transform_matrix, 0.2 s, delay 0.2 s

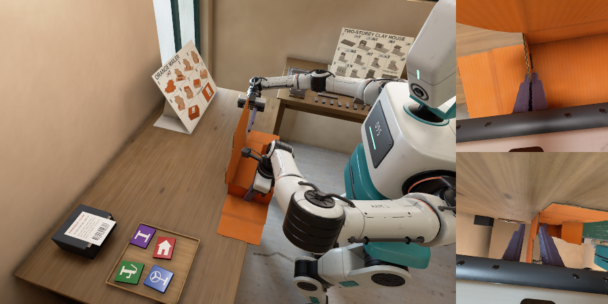R 543 -246 852, -1 94 -35, -100 -1 0, 30. L 454 93 817, 24 0 -97, 0 -100 0, 3. Base. Camera 433 607 1547, 15 -69 -71, -96 -26 6
right matrix: 0.006 -1.000 -0.011 0.543 -0.350 -0.012 0.937 -0.246 -0.937 -0.002 -0.350 0.852; gripper: 0.030
left matrix: 0.970 -0.002 0.243 0.454 -0.002 -1.000 -0.001 0.093 0.243 0.000 -0.970 0.817; gripper: 0.003
base: 0.000 0.000 0.000

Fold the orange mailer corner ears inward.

right matrix: -0.023 -0.998 0.062 0.567 -0.342 0.066 0.937 -0.223 -0.939 0.000 -0.343 0.847
left matrix: 0.970 -0.001 0.244 0.453 -0.002 -1.000 0.003 0.095 0.244 -0.003 -0.970 0.806; gripper: 0.000
